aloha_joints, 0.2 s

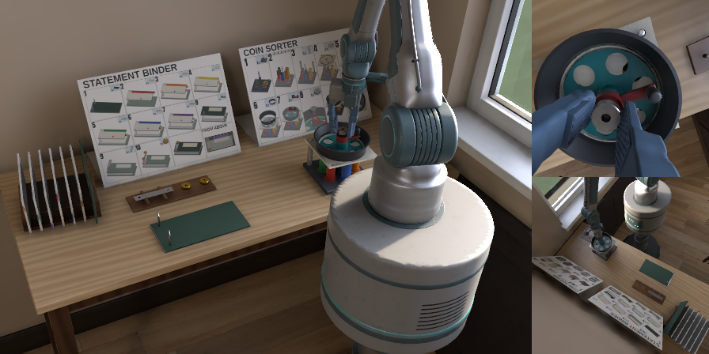R joints 13 32 126 -1 22 -157, 447 -97 154, 0 0 -100, -58 -82 1, 27. Torso joints 248. Base. Camera -826 689 1076, 74 -32 -59, -37 -93 3
[0.226, 0.561, 2.198, -0.011, 0.383, -2.743, 0.30, 0.248, 0.000, 0.000, 0.000]

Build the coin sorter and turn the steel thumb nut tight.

[0.225, 0.556, 2.212, 0.014, 0.372, -2.442, 0.23, 0.248, 0.000, 0.000, 0.000]
